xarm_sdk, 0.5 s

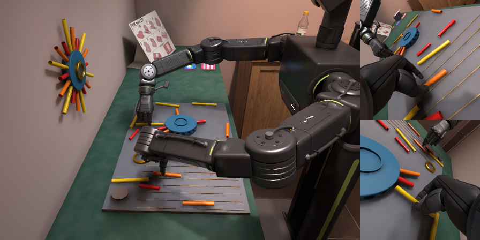R 623 -86 33, -1 0 -100, 4 100 0, 0, tips 13 30 105, 14 47 106, 6 37 55, -8 35 50, -18 34 45. L 544 187 44, 1 0 -100, 11 99 0, 9, tips 13 -24 105, 13 -55 106, 6 -36 62, -8 -34 55, -18 -32 50. Base. Camera 480 808 635, 2 -84 -55, -100 -2 0
right.set_servo_cartesian([623.3, -85.6, 33.1, -179.8, -0.3, 177.7])
right.set_gripper_position(0)
right.move_thumb(13.4, 29.9, 104.8)
right.move_index(14.0, 47.2, 105.9)
right.move_middle(5.6, 37.5, 55.4)
right.move_ring(-8.1, 35.2, 49.5)
right.move_little(-18.2, 34.2, 44.6)
left.set_servo_cartesian([544.0, 186.7, 44.3, 179.9, 0.3, 174.0])
left.set_gripper_position(96)
left.move_thumb(13.2, -24.0, 104.7)
left.move_index(12.9, -54.9, 105.8)
left.move_middle(5.5, -36.5, 62.5)
left.move_ring(-8.4, -33.7, 55.3)
left.move_little(-18.3, -32.4, 49.6)
base.move(0.0, 0.0, 0.0)

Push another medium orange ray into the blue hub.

right.set_servo_cartesian([613.1, -86.2, 33.3, -179.7, -0.1, 178.5])
right.move_thumb(14.7, 37.0, 102.7)
right.move_index(15.3, 38.8, 103.3)
right.move_middle(5.6, 37.5, 55.3)
right.move_ring(-8.1, 35.3, 49.4)
right.move_little(-18.0, 34.2, 44.6)
left.set_servo_cartesian([545.5, 191.7, 24.6, 179.9, -0.3, 174.0])
left.set_gripper_position(1)
left.move_thumb(12.2, -30.0, 104.7)
left.move_index(13.4, -47.6, 105.9)
left.move_middle(5.5, -36.6, 61.9)
left.move_little(-17.8, -33.2, 50.1)
base.move(-0.1, 0.1, 0.0)
